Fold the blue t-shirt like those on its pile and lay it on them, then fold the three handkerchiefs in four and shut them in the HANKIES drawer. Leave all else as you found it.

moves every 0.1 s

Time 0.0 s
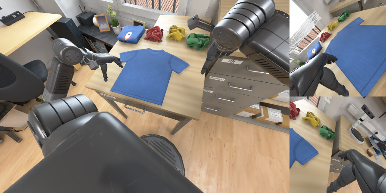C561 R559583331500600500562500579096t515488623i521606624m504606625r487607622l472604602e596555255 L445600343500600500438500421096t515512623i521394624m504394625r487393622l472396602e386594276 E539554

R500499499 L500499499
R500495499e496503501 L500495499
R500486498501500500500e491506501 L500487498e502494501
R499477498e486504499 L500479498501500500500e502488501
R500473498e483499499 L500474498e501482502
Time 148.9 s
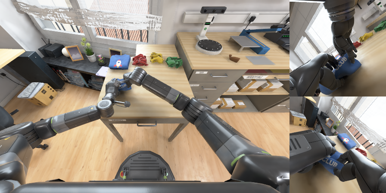C553 R471626365489599510455486588004t517541622i521561625m504559624r488555622l473557609e555596300 L456627361500576565500565424041t515481625i521425625m504424625r487424622l472422610e388595272 E500549

hold
hold
hold
R501499499501500501500 L499491497497501500500t500502500i500499500m500499500r500499500l500498500e494489503
R501499497502501501500 L496482495493503501500i500498500r500498500
R502499496503502501500 L493474494490505501500t500504500i500496500m500497500r500496500l500496500
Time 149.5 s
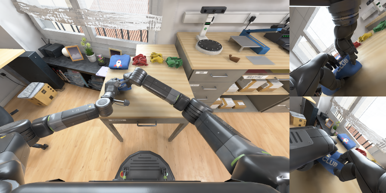C553 R471626365488599512456484588004t517541622i521561625m503560624r488555622l473557609e556597299 L455624360501579561499561421043t515482625i521424625m504424625r487423622l472421610e386591273 E500549

R502499495504502502500 L491472492487507501500t500502500i500498500m500498500r500498500l500499500
R502500494504502502500 L489474493487508501500t500503500i500498500m500497500r500497500l500498500
R502500494504502502500 L488479494488510501500i500499500
R502500495504503502500 L486482495489511500500l500498500
R502500495504503502500 L484484495489511500500i500499500m500499500
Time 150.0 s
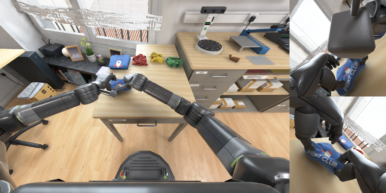C553 R472626363486597519460477589004t517541622i521561625m503560624r488555622l473557609e558601297 L449613356508591542484542411050t514486625i521421625m504420625r487420622l472418610e376575270 E500549

R502499495505502502500 L482487496489511500500i500499500
R502499495505502502500 L482490497489511500500
R502500496504502502500 L484493498491509500500
R501499497 L488495499493507500500
hold
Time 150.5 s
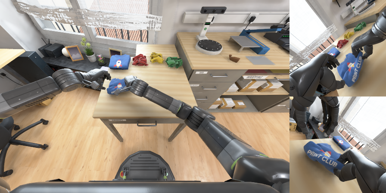C553 R472626361484595526464470588004t517541622i521561626m503560624r488555622l473557609e560604294 L441609355513596524468527409051t514486625i521420625m504420625r487420622l472418610e371564266 E500549

R501499499 L499498499
hold
hold
L501500497503500499500t501501500i500499500m500499500r500499500l500499500
L501502494506499499500t501502500i500498500r500498500l500498500
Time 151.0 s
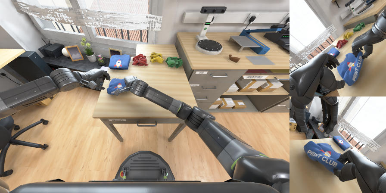C553 R472627361484595526464470588004t517541622i521561626m503560624r488555622l473557609e560604294 L440609354514596525468529410051t515486625i521420625m504420625r487419622l472417610e370564265 E500549

L500505492509498498500
L501507492512498498500t500502500m500498500
L502511493513497498500i500499500
L502515494513497498500t500502500i500499500m500498500r500499500l500499500
L502517495512498497500e500517489
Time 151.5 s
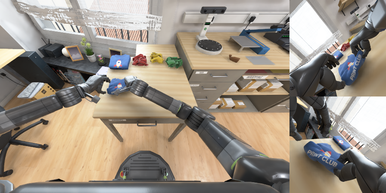C553 R472626361484595526464470588004t517541622i521561626m503560624r488555622l473557609e560604294 L440615352516588545474548416056t515489625i521418625m504417625r487417622l472415610e369570258 E500549

L502518497512498497500i500499500r500499500e502520490
L503521500511498498500i500499500e506525493
L504524503509499499500e508527496
L504521505506499499500
L503516506
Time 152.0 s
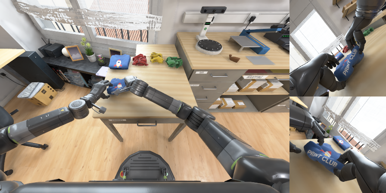C553 R472626361484595526464470588004t517541622i521561626m503560624r488555622l473557609e560604294 L442626353518579558478561424057t515489625i521417625m504417625r487417622l472415610e372582255 E500549

L503508503502500500500
hold
L501499499
hold
Lt500498500i500502500m500502500r500502500l500502500
L501499500t500495500i500503500
L501500501t500498500i500502500m500502500l500501500
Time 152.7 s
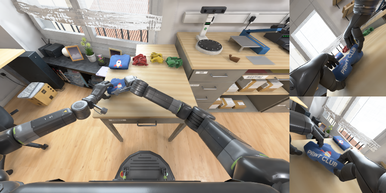C553 R472626361484595526464470588004t517541622i521561626m503560624r488555622l473557609e560604294 L442628354518579559477562425055t515488625i521418625m504418625r487418622l472416610e373585255 E500549

L501500501t500498500i500501500r500503500l500503500
L501500501t500493499i500505499m500503499r500506500l500506500
L501500502t500496500i500505500m500505500r500505500l500503500
L501500502t500496500i500503500m500502500r500505500l500504500
L501500501i500501500m500501500l500500499
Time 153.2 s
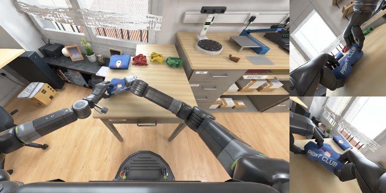C553 R472626361484595526464470588004t517541622i521561626m503560624r488555622l473557609e560604294 L442629356518579559477562425044t515482624i521424625m504423625r487424622l472421610e374586256 E500549

L502500501t500496500i500505500m500505500r500505500l500503500
L502501501m500505500l500504500
L501501501t500496500m500505500r500505500l500506500
L501500501t500496500i500504500m500505500
L501500501t500496500i500504500m500505500r500505500l500505500
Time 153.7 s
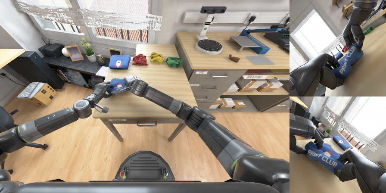C553 R472626361484595526464470588004t517541622i521561626m503560624r488555622l473557609e560604294 L443630357518579559477562425034t516478625i521429625m504428625r487430622l472427609e374587256 E500549

L501501501t499496500i500504500m500505500l500504500
L501501501t499496500i500504500m500505500r500505500l500505500
L502500501t500495500i500505500m500505500l500504500
L502500502t500495500m500505500r500504500l500505500
Lt500495500i500505500m500505500
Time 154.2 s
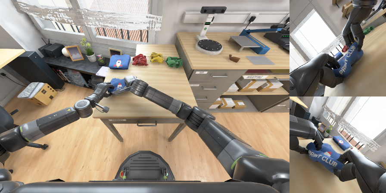C553 R472626361484595526464470588004t517541622i521561626m503560624r488555622l473557609e560604294 L443630358518579559477562425022t515472625i521435625m504435625r487436622l472434609e375587257 E500549

L501500501t500497499i500502500m500501500r500504500l501505500
Lt501489497i500506499m500503499r500505500l501505500
Lt502481494i499510497m500505498r500505500l500505500
Lt502480493i499511496m500506497
Lt501485495m500505498
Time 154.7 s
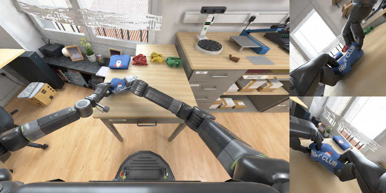C553 R472626361484595526464470588004t517541622i521561626m503560624r488555622l473557609e560604294 L443631358518579559477562425007t516462622i521440625m504439625r487443622l472441609e375588257 E500549

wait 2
Lt501487495i500509498m500504499r500501500l500501500
Lm500505499
Lr500502500
Lt501486495i500510497l500501500
Lm501505498
Lr500502499l500501500
Li499510496m501506498l500501500
R501496499501500500500 L500497500t500485494
R501492499502501500500 L500492500499500500500
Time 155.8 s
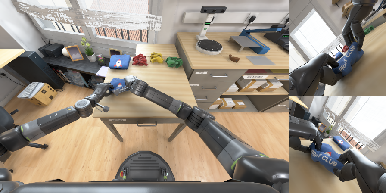C553 R472626361484595527464469588004t517541622i521561626m503560624r488555622l473557609e560604294 L443630358518579559477562425005t517461623i521441625m505441625r487445622l472444609e375588257 E500549

R501486500504501500500 L500485501498501501500m500505498
R501481500504501500500 L501479503498501501500
R502479501505501500500 L501476504498501501500
R501479502505500500500 L500476504497501501500
R501479503505501500500e501492506 L500475505497502501500
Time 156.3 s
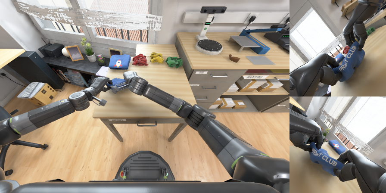C553 R472616363485593535465462586004t517541622i521561626m503560624r488555622l473557609e560602295 L443620360518582555475558422005t517461623i521441625m504441625r487445621l472444609e373580260 E500549

R501478504505501500500 L501476506498502501500
R502479504504501501500 L500476507498501501500i500510497
R502480506503501501500 L500477508498501501500
R501480508503501501500 L500477510498501501500
R501481509503501501500 L501479511498500501500l501501500e501483511
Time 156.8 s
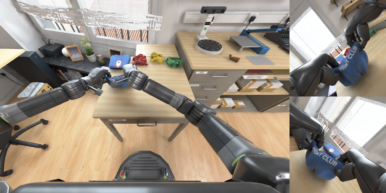C553 R472606367484590541467456584004t517541622i521561626m503560624r488555622l473557609e559598298 L442609365518584551472554421005t517461623i521441625m504441625r487446621l472444609e372571265 E500549

R501481510503501501500 L501480511498500501500
R502481511503501502500 L501479512
R501483511503501502500 L500480513498501500500
R501483512503501501500 L501480513498501500500
R501482512503501501500 L501479513498500501500i499510496
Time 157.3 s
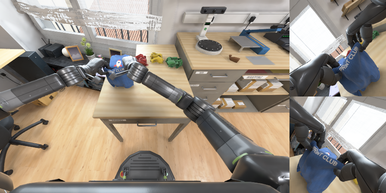C553 R472597373483587546470451582004t517541622i521561626m503560624r488555622l473557609e557594301 L442599372518586548471551419005t517461623i521441625m504441625r487446621l473445609e373564270 E500549

R502482511 L501481513
R502482511 L500480514499500501500
R501482512501500500500 L500480513
R501483513 L501480513
R501483513 L500482514
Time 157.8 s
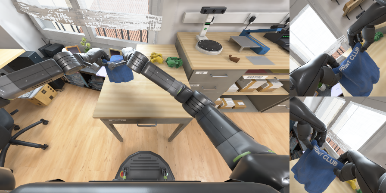C553 R473589380483587547470450581004t517541622i521561626m503560624r488555622l473557609e555589304 L442590379517587547471550418005t517461623i521441625m504441625r487446621l473445609e376558276 E500549

R501482513e496484508 L501482515
R501483513 L501481515
R501485512 L501483513
R501488509 L500486510e505490507
R501491505 L500491506
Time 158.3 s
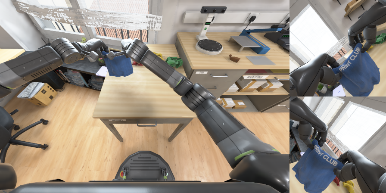C553 R472582386483587547470450581004t517541622i521561626m503560624r488555622l473557609e553581307 L442582386517587547471550418005t517461623i521441625m504441625r487446621l473445609e379554280 E500549

R502495502
hold
hold
hold
hold
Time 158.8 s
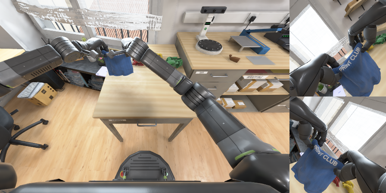C553 R473581387483587547470450581004t517541622i521561626m503560624r488555622l473557609e553581307 L442582387517587547471550418005t517461623i521441625m504441625r487446621l473445609e380553281 E500549

hold
hold
R501499498
hold
hold
R502499499
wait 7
L502498499
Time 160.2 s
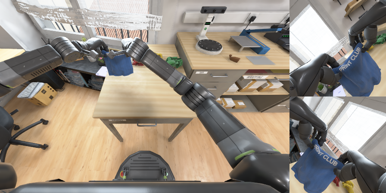C553 R473582387483587547470450581004t517541622i521561626m503560624r488555622l473557609e553581307 L442582387517587547471550418005t517461623i521441625m504441625r487446621l473445609e380553281 E500549

R503498498 L503498498 B501502500
R505498497 L504498497 B502503500
R505499497 L505499497 B502504500
R505499497 L506499497 B502505500
R507499496 L507498496 B503506500
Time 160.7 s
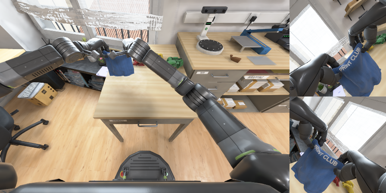C553 R474582386483587547470450581004t517541622i521561626m503560624r488555622l473557609e554582307 L444582386517587547471550418005t517461623i521441625m504441625r487446621l473445609e380553281 E500549

R508498495 L508498495 B504507500
R510499495 L509499495 B504508500
R511499495 L511499495 B504509500
R511498493 L511499494 B505510500
R512498493 L512499493 B505510500
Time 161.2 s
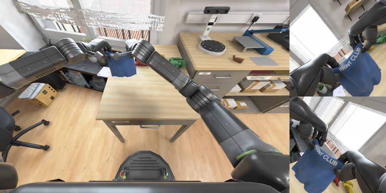C553 R479581384483587547470450581004t517541622i521561626m503560624r488555622l473557609e559583306 L448581384517587547471550418005t517461623i521441625m504441625r487446621l473445609e380554282 E500549

R513499494 L513499493 B506511500
R514499493 L514498493 B506512500
R514499493 L514498493 B507513500
R514499492 L514499492 B507513500
R515499492 L515499492 B507514500
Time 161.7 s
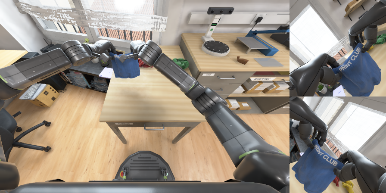C553 R485582381483587547470450581004t517541622i521561626m503560624r488555622l473557609e565586305 L455581381517587547471550418005t517461623i521441625m504441625r487446621l473445609e382556284 E500549

R516498491e516501497 L516499492 B507514500
R517498491 L516498491 B508515500
R517498491 L516498491 B508515500
R516500492 L517499491e504499505 B508515500
R517499492 L517499491 B508515500
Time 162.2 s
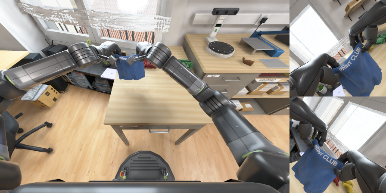C553 R493582376483587547470450581004t517541622i521561626m503560624r488555622l473557609e573587302 L463582376517587547471550418005t517461623i521441625m504441625r487446621l473445609e384556286 E500549

R518498491 L517498491 B508516500
R517498491 L517498491 B508516500
R516499491 L516499491 B508515500
R517499491 L517499491 B508515500
R518499491 L517499492 B507515500
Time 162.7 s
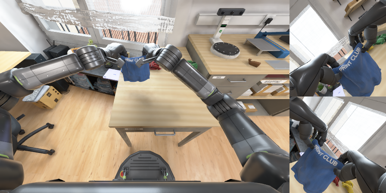C553 R502581372483587547470450581004t517541622i521561626m503560624r488555622l473557609e581589299 L471581372517587547471550418005t517461623i521441625m504441625r487446621l473445609e388557290 E500549

R517499491 L517499491500501500500 B507515500
R515499491 L515499491 B507515500
R515499492 L515498491 B508515500
R515499493 L515499492 B508514500
R514499493e514498493 L514499493 B507513500
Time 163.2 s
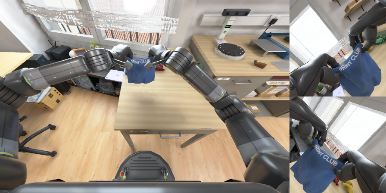C553 R510581368483587547470450581004t517541622i521561626m503560624r488555622l473557609e589590295 L479581368517587547470550419005t517461623i521441625m504441625r487446621l473445609e391558293 E500549

R514499492e514497493 L514499493 B506513500
R513498491 L514498492 B506512500
R511499493 L511499493 B506511500
R512499494 L511499494 B505510500
R511499495 L510499495e507497505 B505510500
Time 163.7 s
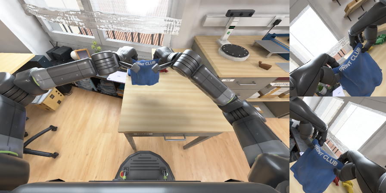C553 R516582365483587547470450581004t517541622i521561626m503560624r488555622l473557609e595589292 L485582365517587547470550419005t517461623i521441625m504441625r487446621l473445609e395559296 E500549

R510498495 L510498494 B505509500
R508498494 L508498495 B504508500
R507499495 L507500496 B503507500
R507499496 L506499495 B503506500
R506499496 L505498496 B503505500
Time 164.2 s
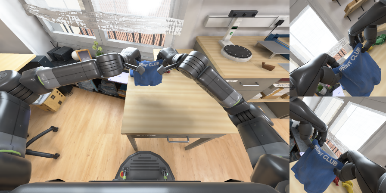C553 R520582363483587547470450581004t517541622i521561626m503560624r488555622l473557609e599589289 L490582363517587547470550419005t517461623i521441625m504441625r487446621l473445609e398559298 E500549

R504499497 L504499498 B502504500
R503499498 L503499498
B501502500
R502498498
L501499499
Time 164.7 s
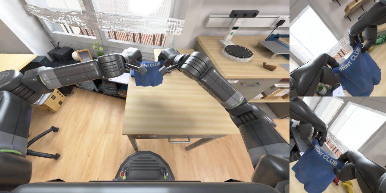C553 R522582363483587547470450581004t517541622i521561626m503560624r488555622l473557609e600589288 L491582363517587547470550419005t517461623i521441625m504441625r487446621l473445609e399559299 E500549

hold
hold
hold
hold
hold
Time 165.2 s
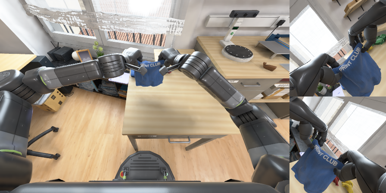C553 R522582363483587547470450581004t517541622i521561626m503560624r488555622l473557609e600589288 L491582363517587547470550419005t517461623i521441625m504441625r487446621l473445609e399559299 E500549

hold
hold
hold
hold
hold
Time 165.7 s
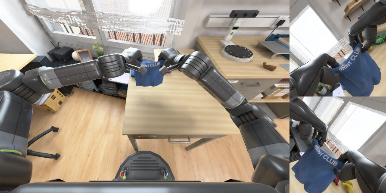C553 R522582363483587547470450581004t517541622i521561626m503560624r488555622l473557609e600589288 L491582363517587547470550419005t517461623i521441625m504441625r487446621l473445609e399559299 E500549

hold
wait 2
R500498499 L500498499
R500497499e499503504 L500497499e500503502
Re499507508 Le500506504
Re499510511 Le499508506
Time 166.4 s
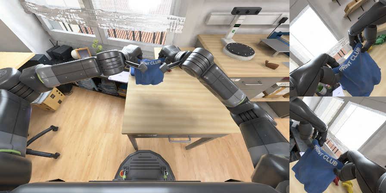C554 R522578361483587547470450581004t517541622i521561626m503560624r488555622l473557609e600587288 L491578361517587547470550419005t517461623i521441625m504441625r487446621l473445609e399557298 E500549

Re499510513 Le499509506
Re498511514 Le500510507
Re498511514 Le500510507
Re498511514 Le500510508
Re497510514 Le500511507
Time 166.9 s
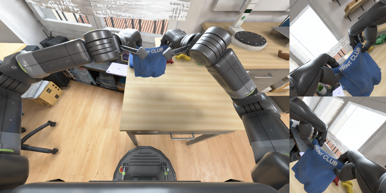C557 R522566355483587547470450581004t517541622i521561626m503560624r488555622l473557609e599581289 L491566355517587547470550419005t517461623i521441625m504441625r487446621l473445609e399550296 E500549

R500499499e497509512 L500499499e501510507
Re498507509 L500500499e500507505
R500500498 Le501505504
hold
hold
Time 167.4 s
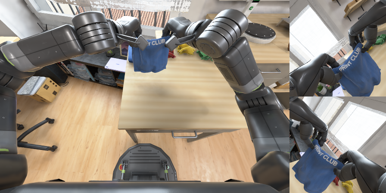C559 R522560351483587547470450581004t517541622i521561626m503560624r488555622l473557609e598578290 L491560351517587547470550419005t517461623i521441625m504441625r487446621l473445609e399548294 E500549

hold
hold
R500500500
hold
hold
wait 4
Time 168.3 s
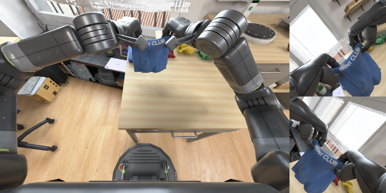C559 R522561351483587547470450581004t517541622i521561626m503560624r488555622l473557609e598579290 L491561352517587547470550419005t517461623i521441625m504441625r487446621l473445609e399548295 E500549

R498497504501500500500 L497497503501500500500
R495496509502500501500 L494496509502500499500
R492494514504500501500 L491494515504499499500
R491493518505501501500 L489493518504499498500
R490492520505501502500 L489492520505499498500
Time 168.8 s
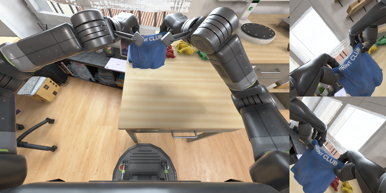C559 R519559358482584551471446579004t517541622i521561626m503560624r488555622l473557609e594578292 L488559358518584551472554421005t517461623i521441625m504441625r487446621l473445609e397549294 E500549

R490493521505501502500 L489493520505499498500
R491493521505500502500 L490494520505499498500
R492493521505500502500 L490493521505499499500e497501498
R492494521505501502500 L491494521505499499500e499500499
R492494521506501502500 L491494521505499498500
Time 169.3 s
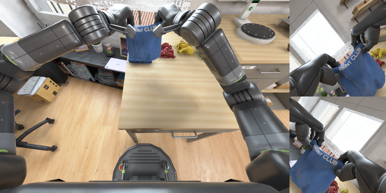C559 R514556370480579558474439575004t517541622i521561626m503560624r488555622l473557609e588579295 L483556369519579558474561425005t517461623i521441625m504441625r487446621l473445609e396550292 E500549

R493495521506501502500 L491496521505499498500m500506498
R494496522505501502500 L492495522505499498500
R494496523505501502500 L494496523505499498500
R495497523506500502500 L494497523506499498500
R496498522506500502500 L495498522506499499500r501501500
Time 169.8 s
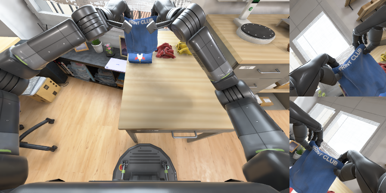C559 R510554382478573565477432569004t517541622i521561626m503560625r488555622l473557609e582579298 L479554382521573565478568431005t517461623i521441625m504441625r487446621l473445609e397554293 E500549

R496499522505501502500 L496499522505500499500
R497498523506501502500e491498504 L496499523505500498500e507505505
R497499523506500502500e491498504 L495500524506500498500r500501500e508506505
R498500523505500502500 L497500523506500498500
R498500523505500502500 L497500523505499498500
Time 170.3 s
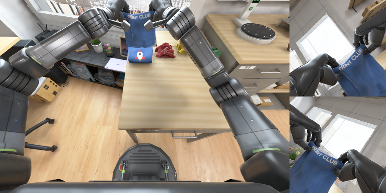C559 R508554395476566571479425563004t517541622i521561626m503560625r488555622l473557609e577579299 L477554395523566572479575437005t517461623i521441625m504441625r488446622l473445609e401557295 E500549

R497499523506500502500 L496499523505499498500
R498499523506500502500 L497499523505500498500
R498500523505500502500 L497500523505500499500
R499499523505500502500 L497499523506500499500
R498499523506500502500 L498500523506500498500
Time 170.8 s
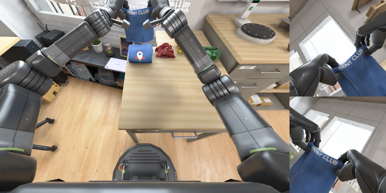C559 R507554408474559577482419556004t517541622i521561626m503560625r488555622l473557609e569577302 L475554408525559577482581444005t517461623i521441625m504441626r487446622l473445609e408561299 E500549

R499500523506501501500 L498501523505500498500
R499502523505501501500 L498500523505499498500
R499501523505500502500 L498500523505499499500
R500501523505500502500 L499502523505500499500
R501501522505500502500 L499501522505500498500
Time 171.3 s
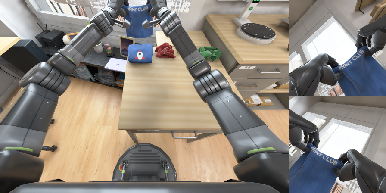C559 R506555422473551582484414548004t516541622i521561626m503560625r488555622l473557609e559573304 L474555421526551582484586451004t517461623i521441625m504441626r487446622l473445609e420565303 E500549

R501500518504500502500 L499501518505499498500
R500501513503500501500 L500501513
L500500506502500500500
R501499500 L500498500
hold
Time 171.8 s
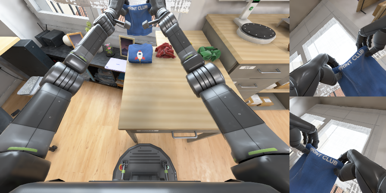C559 R505556428472547584485412545004t516542622i521561626m503560625r488555622l473557609e551568305 L474556428527547584485588455004t517461623i521441625m504441626r487446622l473445609e430567304 E500549

hold
hold
hold
R501498497
L499497498
